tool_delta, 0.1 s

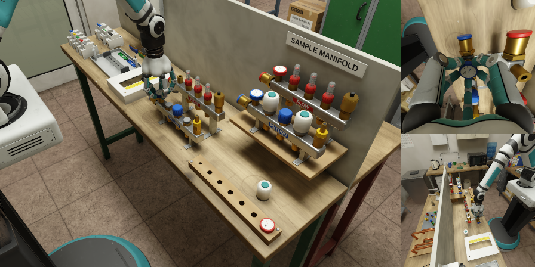R -159 651 937, 0 100 0, 91 0 -41, 37, tips 0 -26 146, 24 -8 146, 17 21 147, -16 21 147, -25 -7 146. Base. Camera 768, -1 68 74, 100 2 0

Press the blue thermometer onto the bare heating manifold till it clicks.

R500500499500500501499t500500499i500500499m500500499r500500499l501500499 B500500500
